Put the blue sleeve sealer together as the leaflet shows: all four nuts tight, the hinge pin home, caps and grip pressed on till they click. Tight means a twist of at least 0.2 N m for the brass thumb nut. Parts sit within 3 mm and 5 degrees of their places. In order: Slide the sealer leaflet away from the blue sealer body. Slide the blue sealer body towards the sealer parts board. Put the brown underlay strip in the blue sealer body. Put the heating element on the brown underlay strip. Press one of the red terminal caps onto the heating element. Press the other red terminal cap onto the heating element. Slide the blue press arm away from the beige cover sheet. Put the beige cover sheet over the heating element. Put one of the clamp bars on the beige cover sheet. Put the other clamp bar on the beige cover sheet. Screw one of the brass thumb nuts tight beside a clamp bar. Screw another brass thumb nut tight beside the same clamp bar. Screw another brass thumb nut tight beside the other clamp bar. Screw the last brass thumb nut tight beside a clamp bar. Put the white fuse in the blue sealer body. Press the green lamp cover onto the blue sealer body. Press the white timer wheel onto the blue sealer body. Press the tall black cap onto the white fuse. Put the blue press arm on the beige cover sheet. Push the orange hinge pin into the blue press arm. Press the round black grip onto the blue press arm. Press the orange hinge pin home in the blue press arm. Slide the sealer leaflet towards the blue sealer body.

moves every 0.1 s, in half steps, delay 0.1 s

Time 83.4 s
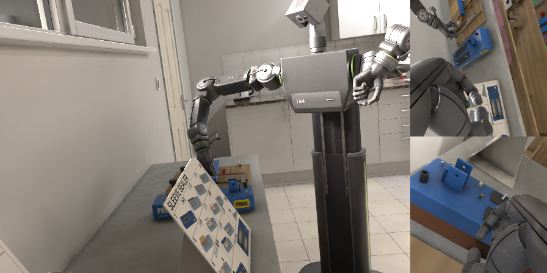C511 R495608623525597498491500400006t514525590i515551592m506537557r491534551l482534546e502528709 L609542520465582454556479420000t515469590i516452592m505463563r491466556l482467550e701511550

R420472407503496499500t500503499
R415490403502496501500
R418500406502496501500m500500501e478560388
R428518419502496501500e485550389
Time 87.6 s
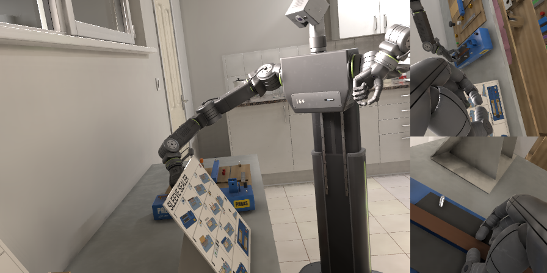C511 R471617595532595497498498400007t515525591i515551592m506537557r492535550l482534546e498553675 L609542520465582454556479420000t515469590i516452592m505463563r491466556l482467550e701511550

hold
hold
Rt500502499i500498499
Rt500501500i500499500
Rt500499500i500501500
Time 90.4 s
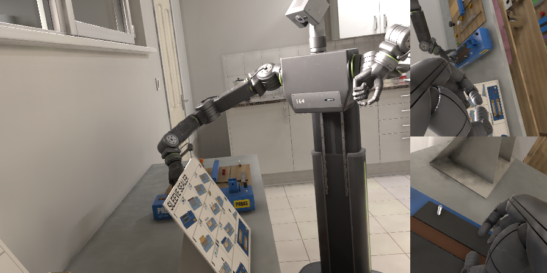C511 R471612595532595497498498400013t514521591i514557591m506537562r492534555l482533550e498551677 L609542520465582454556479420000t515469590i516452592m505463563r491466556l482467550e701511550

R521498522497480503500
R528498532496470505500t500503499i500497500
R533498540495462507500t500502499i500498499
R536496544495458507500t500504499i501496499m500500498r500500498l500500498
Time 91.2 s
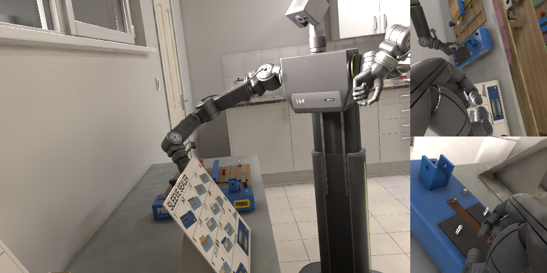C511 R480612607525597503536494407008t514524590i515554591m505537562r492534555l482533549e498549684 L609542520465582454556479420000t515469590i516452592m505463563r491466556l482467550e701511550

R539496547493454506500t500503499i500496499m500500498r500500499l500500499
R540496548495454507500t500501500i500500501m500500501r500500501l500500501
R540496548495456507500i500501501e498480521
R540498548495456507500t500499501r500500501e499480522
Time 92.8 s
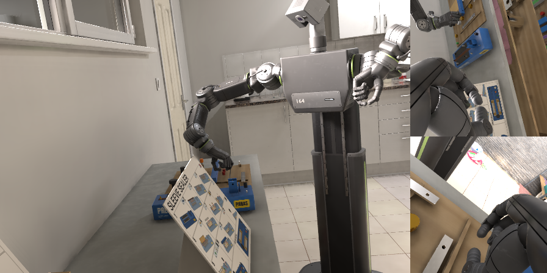C511 R506611639501600502599500489008t514525591i515554592m505537563r492534556l482533550e500537702 L609542520465582454556479420000t515469590i516452592m505463563r491466556l482467550e701510550

R528498532496470505500
R520498524497478503500
hold
hold
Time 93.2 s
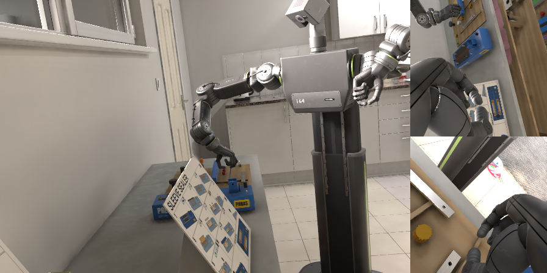C511 R511611644497600499600503506008t514525591i515554592m505537563r492534556l482533550e500534705 L609542520465582454556479420000t515469590i516452592m505463563r491466556l482467550e701510550

hold
hold
R501494503 L501494503
R501482503e499482497 L501482503e498484499
R501464503e499466497 L502462501e498466499
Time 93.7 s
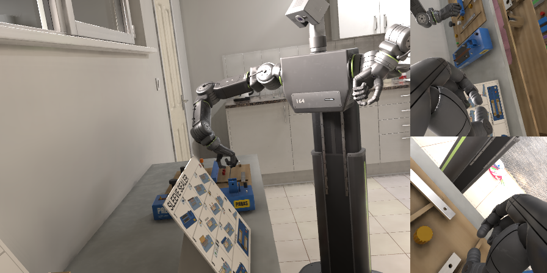C511 R511610645498600499600502507008t514525591i515554592m505537563r492534556l482533550e501534705 L609542520465582454556479420000t515469590i516452592m505463563r491466556l482467550e701510550

R502446501e498452499 L502446501e498450499
R502442501e500452500 L502442501e498450499
R502446501e500452500 L501446503e498452499
R502452501e501454498 L501450503e498454499
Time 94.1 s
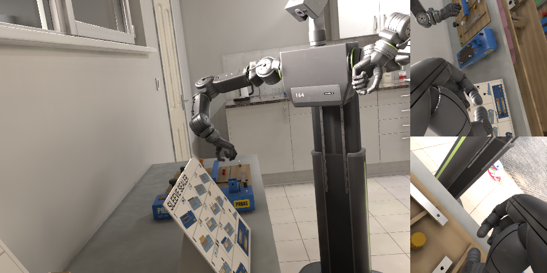C511 R511601645498600499600503507008t514525591i515554592m505537563r492534556l482533550e500527705 L609533520465582454556479420000t515469590i516452592m505463563r491466556l482467550e701504550

R502462501e500458496 L502462501e500454500
R502476501e500472496 L502478501e500468500
hold
hold
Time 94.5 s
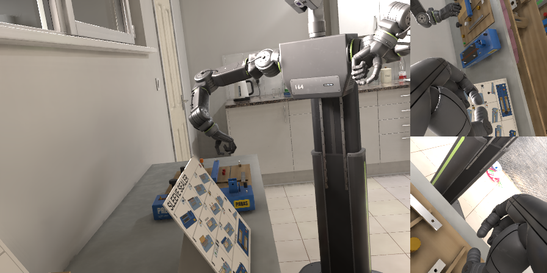C511 R511596644498600499600502507008t514525591i515554592m505537563r492534556l482533550e500519705 L609527520465582454556479420000t515469590i516452592m505463563r491466556l482467550e701496550

hold
hold
hold
B496497497
R501500503 B487490489
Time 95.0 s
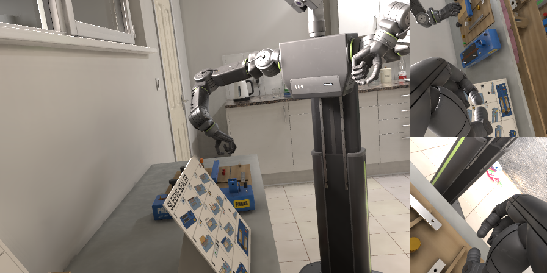C511 R511595644498600499600502507008t514525591i515554592m505537563r492534556l482533550e500519705 L608527520465582454556479420000t515469590i516452592m505463563r491466556l482467550e701496550

B474482479
R499500513 L500492515 B462474471
B454469465
B452467463
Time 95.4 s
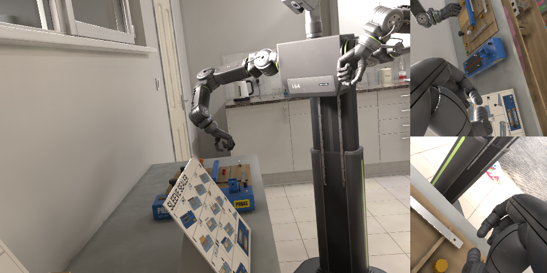C511 R511596665498600500600502501008t514525591i515554592m505537563r492534556l482533550e503518723 L600527535462582457551479416000t515469590i516452592m505463563r491466556l482467550e696496558

B454470464
B462475470
R501498490502500501500 B473482479
B487490490
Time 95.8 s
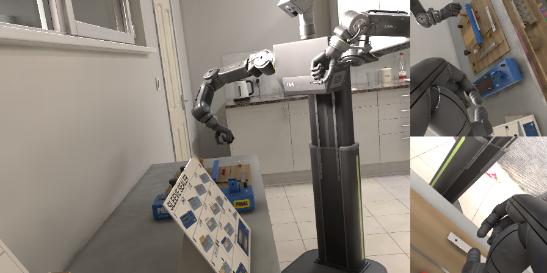C511 R513596699498600499600502491008t514525591i515554592m505537563r492534556l482533550e511519756 L590526561458582460543479412000t515469590i516452592m505463563r491466556l482467550e686496573

hold
R500500492
hold
hold
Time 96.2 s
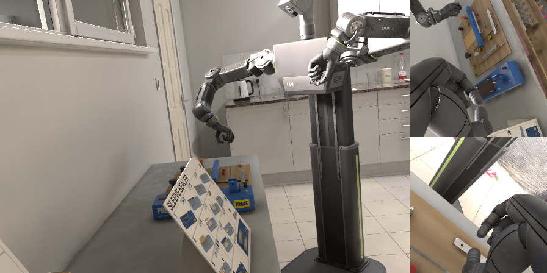C511 R513596700497600500600503490008t514525591i515554592m505537563r492534556l482533550e513519762 L589527561458582461542479412000t515469590i516452592m505463563r491466556l482467550e685496576

hold
hold
hold
hold
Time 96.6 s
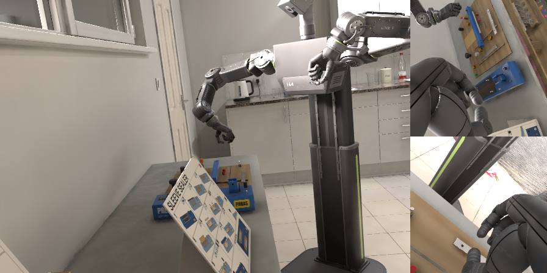C511 R513596701497600500600503490008t514525591i515554592m505537563r492534556l482533550e513519762 L589527562458582461542479412000t515469590i516452592m505463563r491466556l482467550e685496576

R500514498
R502530500
R505558503
R505576503
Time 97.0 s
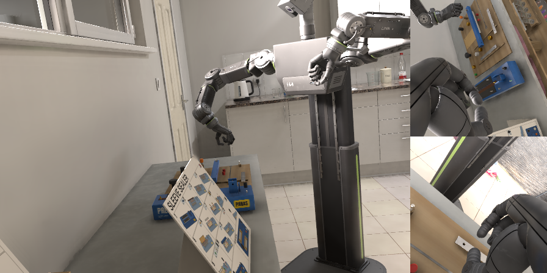C511 R513599701498600500600502490008t514525591i515554592m505537563r492534556l482533550e513520762 L589527562458582461542479412000t515469590i516452592m505463563r491466556l482467550e685496576

R504590501
R504592499
R504578499
R504556501
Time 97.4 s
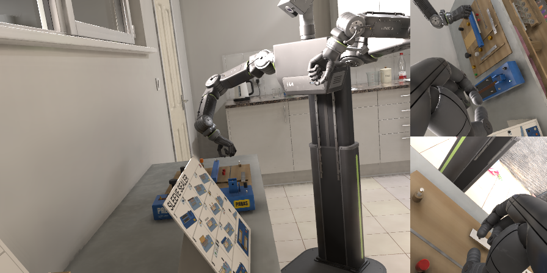C511 R514614701498600500600502490008t514525591i515554592m505537563r492534556l482533550e513529758 L589527562458582461542479412000t515469590i516452592m505463563r491466556l482467550e685496576

R501532502
hold
hold
hold
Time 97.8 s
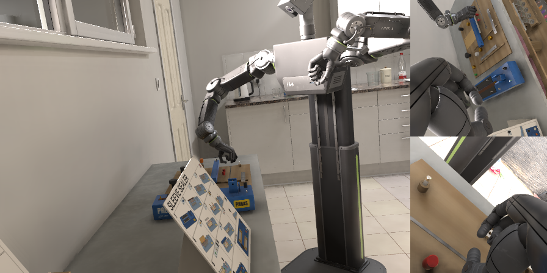C511 R514620701498600500600502490008t514525591i515554592m505537563r492534556l482533550e513533756 L589527562458582461542479412000t515469590i516452592m505463563r491466556l482467550e685496576

R504514501
R504532501
R506552501
R506560501
R505552503
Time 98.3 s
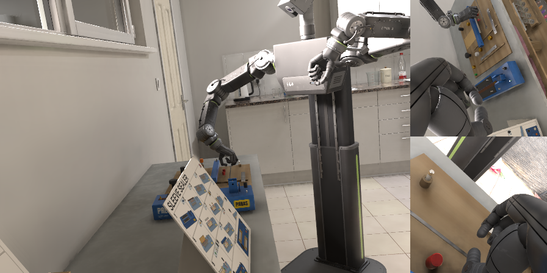C511 R514625701498600500600502490008t514525591i515554592m505537563r492534556l482533550e514536754 L589527562458582461542479412000t515469590i516452592m505463563r491466556l482467550e685496576

R503536503
R502518500
hold
R502502500
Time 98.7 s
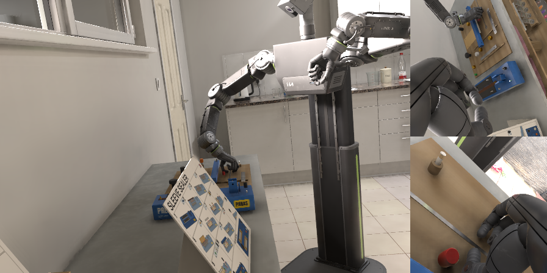C511 R515632701498600500600502490008t514525591i515554592m505537563r492534556l482533550e515541752 L589527562458582461542479412000t515469590i516452592m505463563r491466556l482467550e685496576

hold
hold
Rt500505500i500496501
hold
Ri500496501
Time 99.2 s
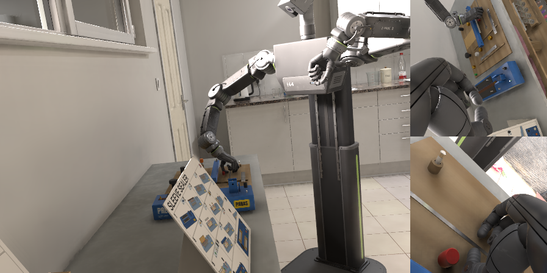C511 R515632701498600500600502490007t514526591i515553591m505537563r492534556l482533550e515541752 L589527562458582461542479412000t515469590i516452592m505463563r491466556l482467550e685496576

Ri500495500
R498500501t500502500i501495500
Ri501495500
Rt500503500i501495500
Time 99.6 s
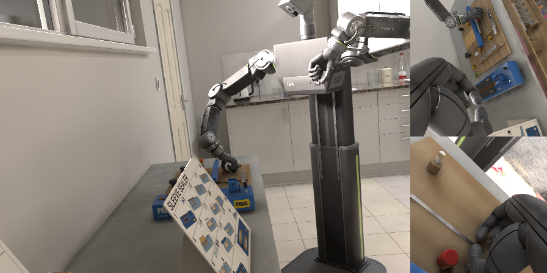C511 R515632701498600500600502490000t515530591i515549592m505537563r492534556l482533550e515541752 L589527562458582461542479412000t515469590i516452592m505463563r491466556l482467550e685496576

Rt500504500i500495500
hold
Rt500500499i500499500
R502502500t501503498i501497498m500500499r500500499l500500499
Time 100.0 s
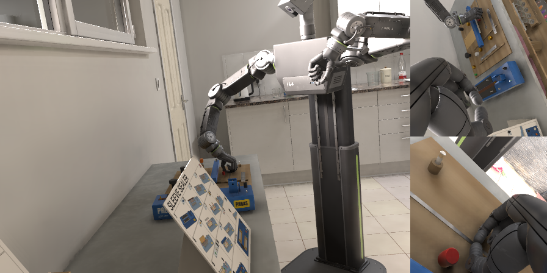C511 R515632701497600500600503490000t514532591i516545592m505537563r492534556l482533550e515541752 L589527562458582461542479412000t515469590i516452592m505463563r491466556l482467550e685496576

Rt501504497i501496497m500500497r500500497l501500498
hold
Rm500500497l501500498
Rm500500497r500500498l500500498
Rr500500498l500500498
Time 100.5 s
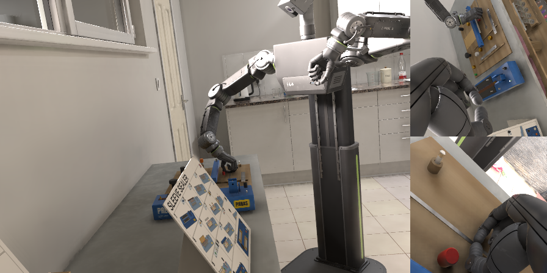C511 R515632701497600500600503490000t515532591i516544592m506537560r492534553l483533548e515541752 L589527562458582461542479412000t515469590i516452592m505463563r491466556l482467550e685496576

hold
Rm500500497r500500498l500500498
R500494502
R501480502
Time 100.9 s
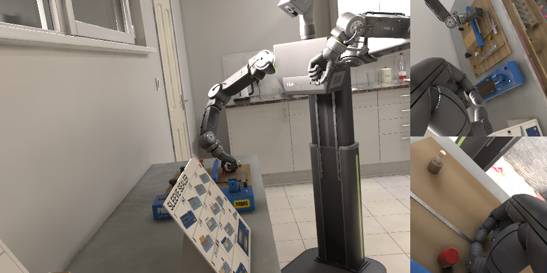C511 R515632701497600500600503490000t515532591i516544592m506537556r492534551l482533546e515541752 L589527562458582461542479412000t515469590i516452592m505463563r491466556l482467550e685496576

R501460502
R502436500
R500422500r500501499l500501499
R500414500
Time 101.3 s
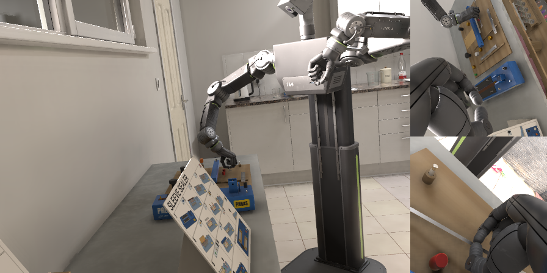C511 R515625701497600500599503490000t515532591i516544592m506537555r492534550l482533545e514537754 L589527562458582461542479412000t515469590i516452592m505463563r491466556l482467550e685496576

R501422502
R501436502
R501458502
hold
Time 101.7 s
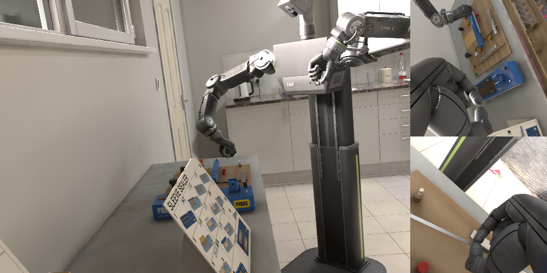C511 R515612701497600500599503490000t515532591i516544592m506537555r492535549l482534544e513529758 L589527562458582461542479412000t515469590i516452592m505463563r491466556l482467550e685496576

R500492500
hold
hold
R502490500
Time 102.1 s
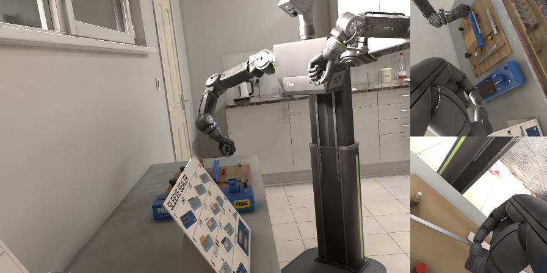C511 R514610701497600500600503490000t515532591i516544592m506537555r492535549l482534544e513527759 L589527562458582461542479412000t515469590i516452592m505463563r491466556l482467550e685496576

R501478502
R501462502
R501454502
R502454500
